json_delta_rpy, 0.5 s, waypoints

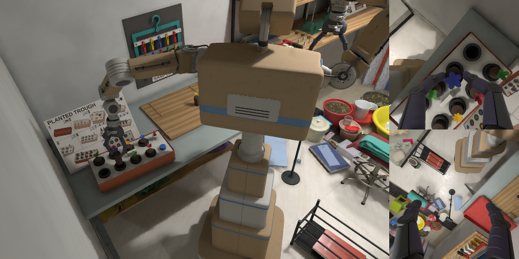R 291 -251 529, 0 0 -100, 0 100 0, 126, tips 0 -74 146, 0 74 147. L -208 610 162, -31 -3 -95, -9 100 0, 30, tips 0 23 146, 0 -24 146. Base. Camera -975 -89 1127, 70 27 -66, 31 -95 -5

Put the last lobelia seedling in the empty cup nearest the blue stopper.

{"right": {"position": {"x": -0.1, "y": 0.3, "z": 0.0}, "rotation": {"roll": 0.1, "pitch": 0.0, "yaw": 0.0}}, "left": {"position": {"x": -3.7, "y": -0.3, "z": -54.6}, "grip": 0.12, "thumb": {"thumb_x": 0.0, "thumb_y": -13.5, "thumb_z": -4.7}, "index": {"index_x": 0.0, "index_y": 19.6, "index_z": -6.9}}}
